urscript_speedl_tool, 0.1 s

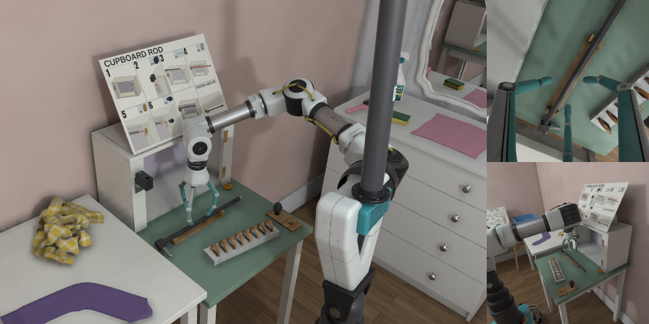R -93 1072 1308, -1 100 2, 73 2 -69, 73, tips 0 -43 199, 37 21 199, -37 21 200. Base. Camera 1133, 4 54 84, 100 -7 0

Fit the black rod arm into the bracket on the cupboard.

speedl(in_tool([-0.001, 0.004, -0.001, 0.00, 0.00, 0.00]), a=5)
rq_move(148)
set_thumb([0.000, 0.000, 0.000])
set_index([0.000, 0.000, 0.000])
set_middle([0.000, 0.000, 0.000])
set_base([0.000, 0.000, 0.00])
